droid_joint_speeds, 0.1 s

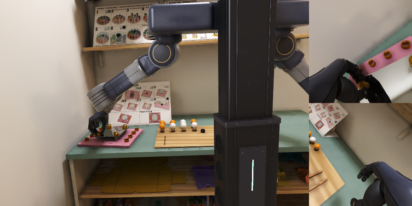R joints 89 45 -64 123 60 -85 -4, 417 -310 254, 14 4 -99, 96 26 14, 50, tips 15 14 124, 24 79 126, 6 79 125, -10 41 66, -22 39 60. L joints 72 59 -89 70 23 -78 89, 473 547 57, -1 -1 -100, -16 -99 1, 15, tips 18 -31 124, 24 -61 124, 6 -62 124, -10 -41 58, -21 -41 53. Torso joints 619. Base. Camera -800 316 460, 98 -6 -20, -8 -100 -6

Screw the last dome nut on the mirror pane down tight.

[0.00, -0.01, -0.01, -0.01, -0.01, 0.01, -0.01, 0.48, 0.000, 0.000, 0.000, 0.000, 0.000, 0.000, 0.000, 0.000, 0.000, 0.000, 0.000, 0.000, 0.000, 0.000, 0.000, 0.68, 0.21, -0.45, 0.26, 0.65, 1.47, -1.92, 1.00, -0.001, 0.045, 0.020, 0.004, -0.016, 0.005, 0.000, -0.020, 0.010, 0.001, -0.007, -0.010, 0.000, 0.000, 0.000, 0.003, 0.000, 0.000, 0.00]
